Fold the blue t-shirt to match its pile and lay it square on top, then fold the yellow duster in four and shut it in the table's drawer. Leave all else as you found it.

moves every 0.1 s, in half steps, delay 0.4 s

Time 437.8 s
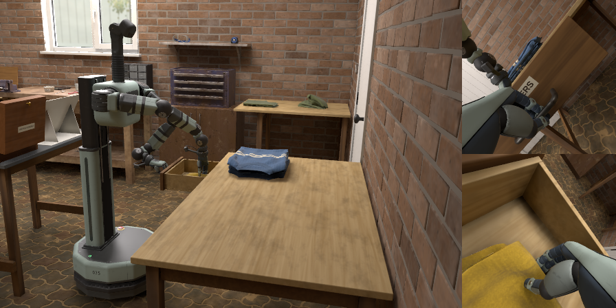C515 R462685811490590457520545587013t512527605i518552605m503552605r489552602e415587784 L413686808544589489413545519000t513460602i518455606m504460603r490456601e423611841

R499496514519500496500t500496500i500504500m500503500r500504500 Lt501478488r500502499
R501494516523500494500t500499500i500501500m500501500r500501500
R501492515519500496500t500496500i500504500m500504500r500504500
R498488510513500496500t500499500i500501500m500501500r500501500
R494472501t500496500i500503500m500503500r500504500e501490474
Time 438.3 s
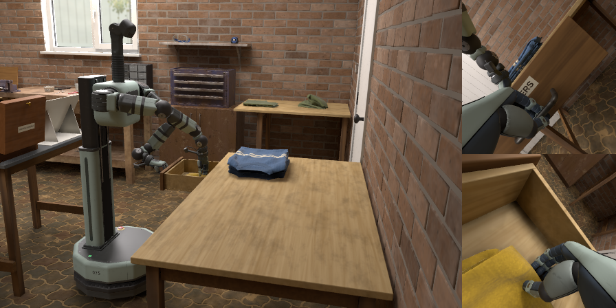C515 R463685814492594468521533592019t512523605i518556605m503556605r489556602e416587779 L413686808544589489413545519000t513460602i518455606m504460603r490456601e423611841

R494456491t501499500i500501500m500501500r500501500
R491444484t501496500i500503500m500504500r500504500
R489440482t500495500i500505500m500505500r500505500
R490444478t500495500
R488452475
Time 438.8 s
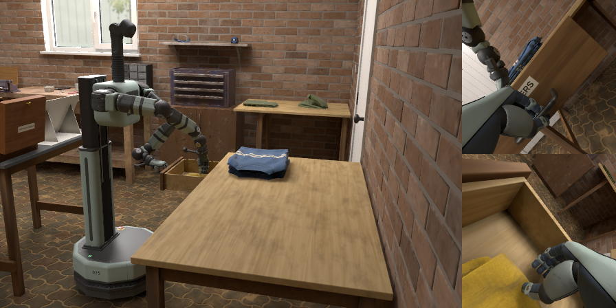C515 R463681817495598480522521595027t512520605i518559606m503559605r489560602e416586771 L413686808544589489413545519000t513460603i518455606m504460603r490456601e423611841

R487458471496500501500
R488462467
R486464465496500501500
R487466463494500501500
R485466460491500502500
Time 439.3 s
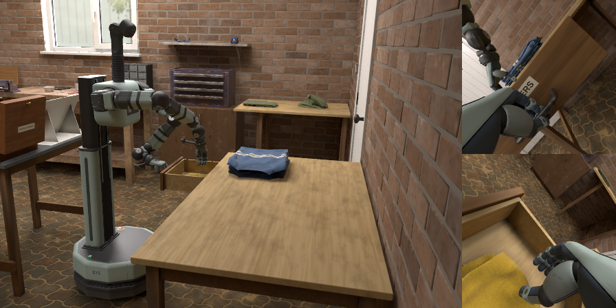C515 R461667810495598480522521595037t513514605i518564606m503564605r489565602e416574761 L413686808544589489413545519000t513460603i518455606m504460603r490456601e423611841

R485468460491500502500 Li497525486
R485470460494500501500
R485470460494500501500
R485470460491500502500
R487472463491500502500e487482481
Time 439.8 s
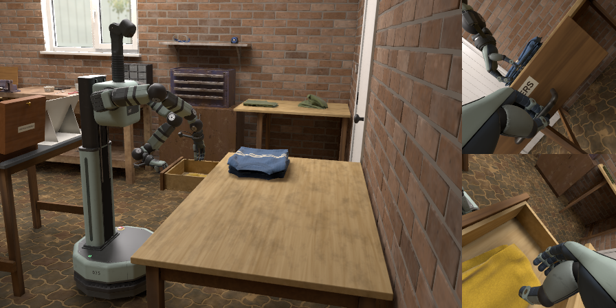C515 R458658800494596474522527594038t513514605i518565606m503565606r489565602e413563754 L413686808544589489413545519000t513460603i518455606m504460603r490456601e423611841

R486472465494500501500
R488472467496500501500
R487474471496500501500
R487476471494500501500
R487478473494500501500
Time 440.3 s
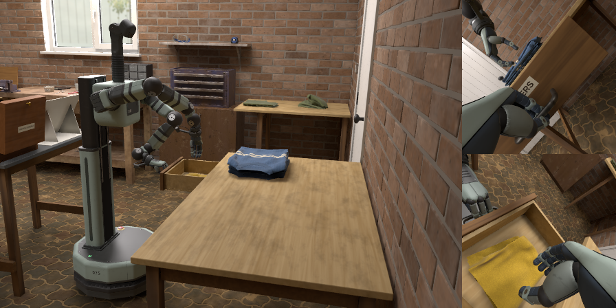C515 R454650789493594468521533592038t513514605i518565606m503565605r489565602e410556748 L413686808544589489413545519000t513460603i518455605m504460603r490456601e423611841

R489478473496500501500
R488478475496500501500
R490480478
R490482480496500501500
R489486482
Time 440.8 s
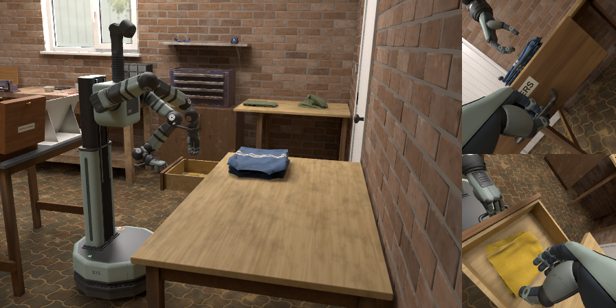C515 R452644780492593464521537590038t513514605i518565606m503565606r489565602e406550744 L413686808544589489413545519000t513460603i518455605m504460603r490456601e423611841

R491486484
R492488488498500500500
R495492495
hold
R498496502
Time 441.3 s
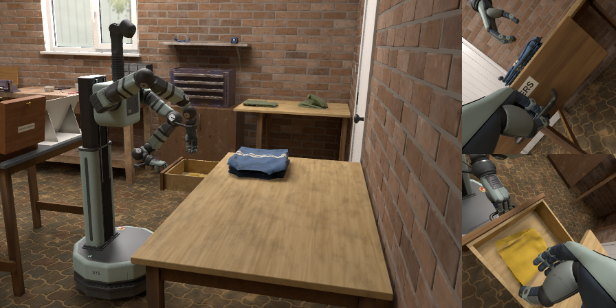C515 R450640773491592461521540589038t513514605i518565606m503565605r489565602e402545741 L413686808544589489413545519000t513460603i518455605m504460603r490456601e423611841

hold
hold
hold
R497498506
R499500506
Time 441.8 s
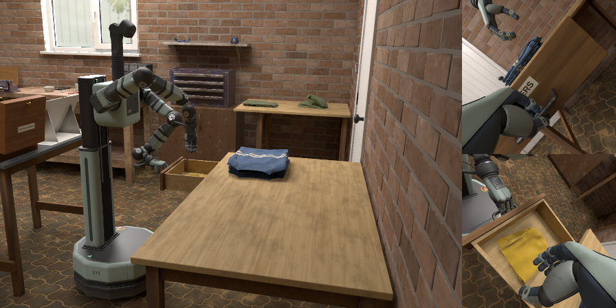C515 R449639772491592461521540589038t513514605i518565606m503565605r489565602e401544740 L413686808544589489413545519000t513460603i518455605m504460603r490456601e423611841

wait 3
L500494502500500498500
L506494501501500496500
L513496498e508498514
L521496498499500494500t502476487r500501500e511496516
L527496497499500494500i498521488r500501500
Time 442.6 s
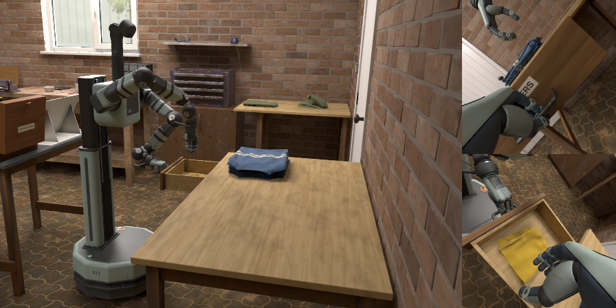C515 R449639772491592461521540589038t513514605i518565606m503565605r489565602e401544740 L413686808544589489413545520000t513460603i518455605m504460603r490456601e423611841

L534496494499500494500t503474486
L538494495499500494500r500501499
L538494495500500492500
R498498502 L538494493498500491500r500501500
L540494493498500491500t503473485
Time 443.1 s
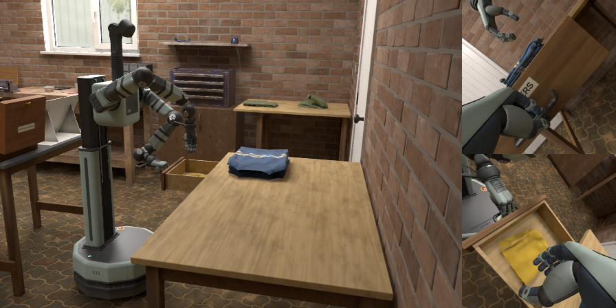C515 R449639772491592461521540589038t513514605i518565606m503565605r489565602e401544741 L417686807547588489415548520000t512463604i518459604m504462602r490458601e424611843

L542494492498500491500t503474486
L544494492498500491500r500501500
L544494492498498491500t504473485
L546494493498498491500
L547494491498500489500i498519489r500501500
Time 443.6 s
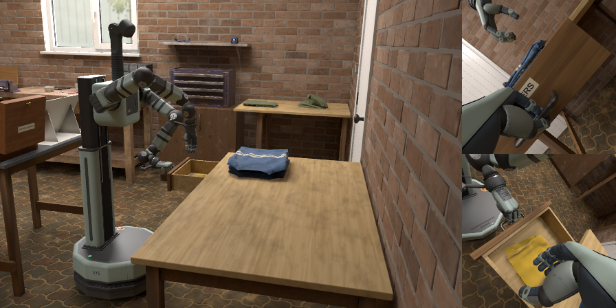C515 R449639772491592461521540589038t513514605i518565606m503565606r489565602e401544740 L425687805552584488418554520000t512463603i518459604m504462602r490459600e425610844

L549494491498500489500
L549494491498500491500
L549492491498500491500r500501500
L549492491498500491500
L549492491498498491500
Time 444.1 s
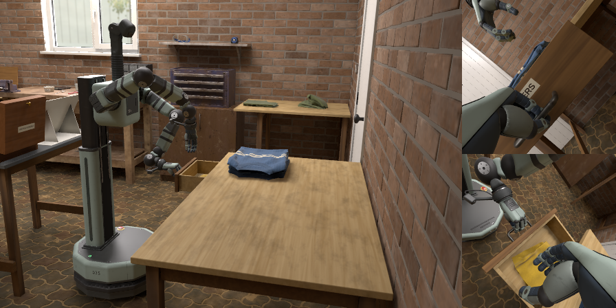C515 R449639772491592461521540589038t513514605i518565606m503565605r489565602e401544740 L435687803559580487422560519000t512463603i518459604m504462602r490460600e426609845

L549492491499498494500r500501500
L549492491499500496500
L549492491499500496500
L547492491499500496500r500501500
L547492491499500496500t504473484
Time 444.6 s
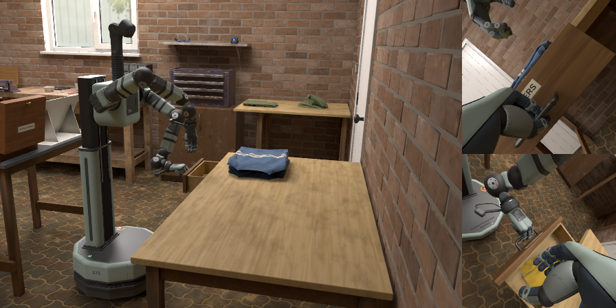C515 R449639772491592461521540589038t513514605i518565606m503565605r489565602e401544740 L446687800564576485426565518000t512463603i518459604m504462602r490461600e427609846

L547492491499498496500
L544492492499498496500r500501499
L542490492
L540490491498500498500
L538490491t504473485i498518490
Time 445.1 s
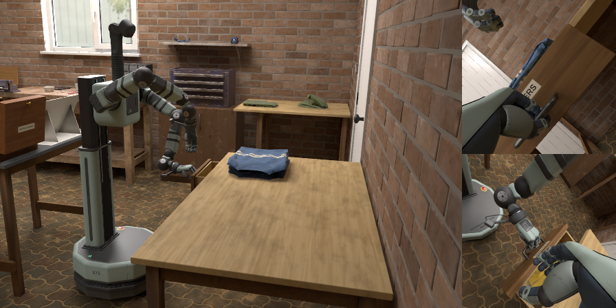C515 R449639772491592461521540589038t513514605i518565606m503565606r489565602e401544740 L457687798566574485428567518000t512463603i518459604m504462602r490462601e427610848

L536490493498500498500
L536490493r500500501
L534490494498498498500
L529490495r500501500
L527490495
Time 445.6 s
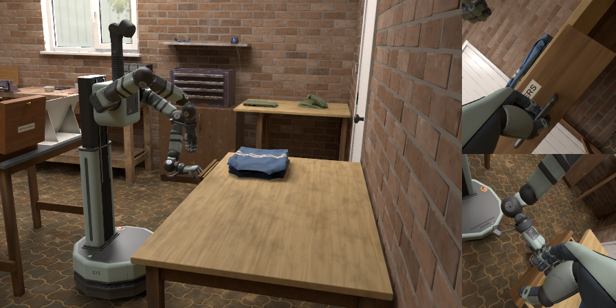C515 R449639772491592461521540589038t513514605i518565606m503565605r489565602e401544740 L466687796567573485429569518000t512463603i518459604m504462602r490463600e427611850

L523490496t505473484r500502499
L517490497t505473485
hold
Lr501501500
hold
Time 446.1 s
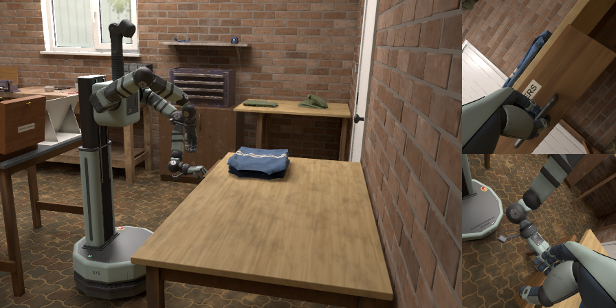C515 R449639772491592461521540589038t513514605i518565606m503565605r489565602e401544740 L472687795568572485430569517000t512463603i518459604m504462602r490463601e427612851

hold
L513490498
L515490497
L515490497
L513490496t505473484
L515490499
L515490497
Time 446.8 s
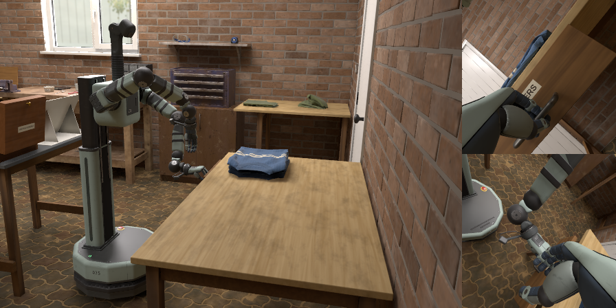C515 R449639772491592461521540589038t513514605i518565606m503565605r489565602e401544740 L473687794567572485430569517000t512463603i518459604m504462602r490464601e427612851

L515490497
L515490497
L515490499
L513490498
L513488496t506472484
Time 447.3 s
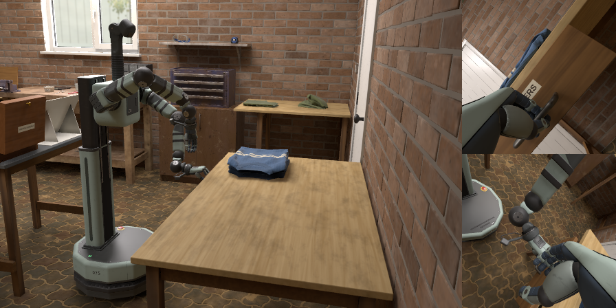C515 R449639772491592461521540589038t513514605i518565606m503565605r489565602e401544740 L474687794567572485430569517000t512463603i518459604m504462602r491464601e427613851

L515488497
L515490497
L515490497
L515488499i498518490
L515488499
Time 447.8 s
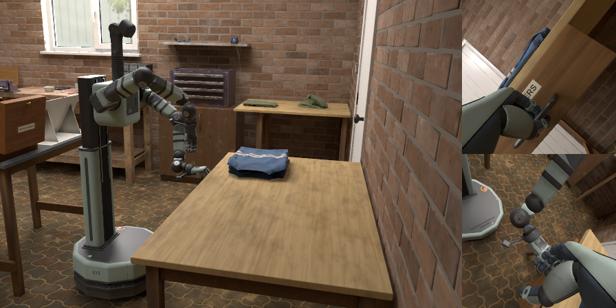C515 R449639772491592461521540589038t513514605i518565606m503565606r489565602e401544740 L476687793567572485430569517000t512463603i518459604m504462602r491464601e427613851

L515488497
L515488497
L513488496i498517490
L513488496
L515488497
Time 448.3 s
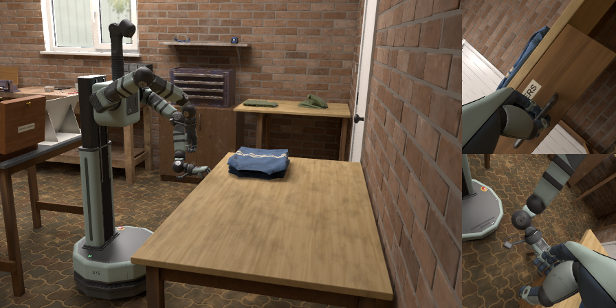C515 R449639772491592461521540589038t513514605i518565606m503565606r489565602e401544740 L478687793567572485430569517000t512463603i518459605m504462602r491464601e427613851

hold
L511488498
Li498517491
Lt507472484
hold
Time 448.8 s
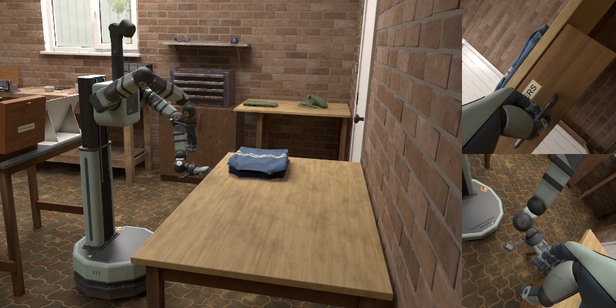C515 R449639772491592461521540589038t513514605i518565606m503565605r489565602e401544740 L480687793567572485430569517000t512463603i518459604m504462602r491464601e426614851

hold
L509488498
L511488498
L511488498
L511488498
L511488498
L511488498t507472483
L513488496
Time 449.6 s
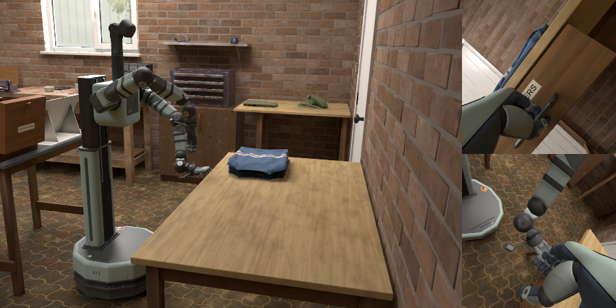C515 R449639772491592461521540589038t513514605i518565606m503565605r489565602e401544740 L481687793567572485430569517000t512463603i518459605m504462602r491464601e426614851

hold
L515488497
hold
L515486499t505472484i498516491
L498498502500500500500
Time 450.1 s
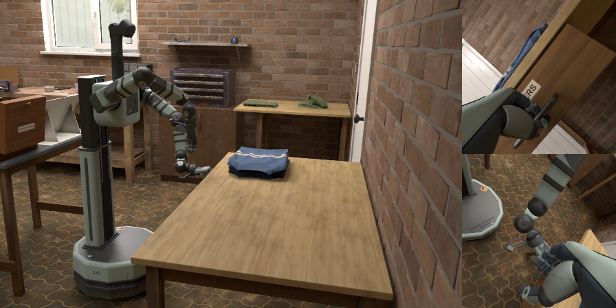C515 R449639772491592461521540589038t513514605i518565606m503565606r489565602e401544740 L481687792567572485430569517000t512463603i518459605m504462602r491464601e426614851

hold
hold
hold
hold
hold
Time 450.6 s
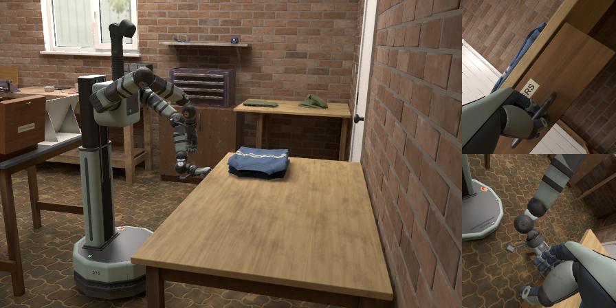C515 R449639772491592461521540589038t513514605i518565606m503565605r489565602e401544740 L481688792567572485430569518000t512462603i518459605m504461602r491465600e425615851

Lt504476487i498514493
Lt501490495i499506497m500502499
L498492502t500501500i500499500m500499500
L498492502498498500500i500501500
L495494503i500501499r500499500
L493494503
L493494503t499500499i500499499m500497500r500497500
L493494503498500498500
L491492502t499505500i500495500m500494501r500496500
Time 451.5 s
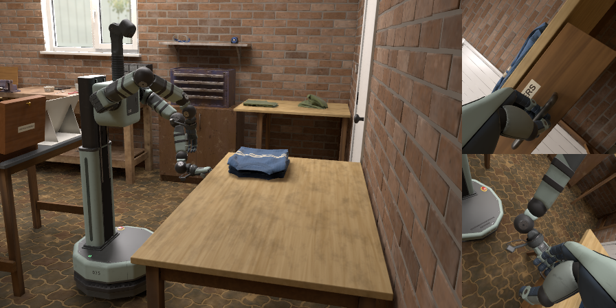C515 R449639772491592461521540589038t513514605i518565606m503565605r489565602e401544740 L481687792568572485430569516000t513464603i518457606m504461602r491465600e426615851

L489492502i500497501m500495502r500495500
L489490504500500498500t499508501i499494501m500492502r500490501
L487488506t500511501i499492500m500490502r499482500
L483486505t500510501i499490500m499489502r500484500
L483484505t501500501i500498500m499498501r499494500
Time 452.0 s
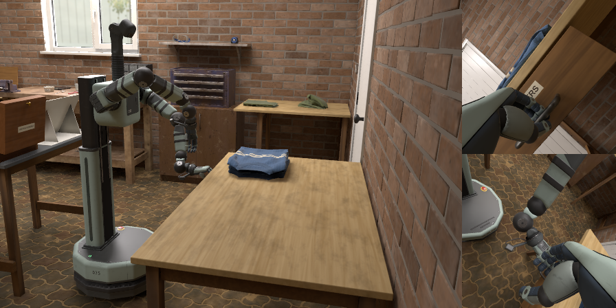C515 R449639772491592461521540589038t513514605i518565606m503565606r489565602e401544740 L480686793569571484431570516000t512468603i519454605m504456603r491459601e426614851

L483482505t501500500i500498500m499498500r500499501
L483480505t501502500i500497500m500496500r500499501
L480482506r500499500
L482482507t500503500
L485482505
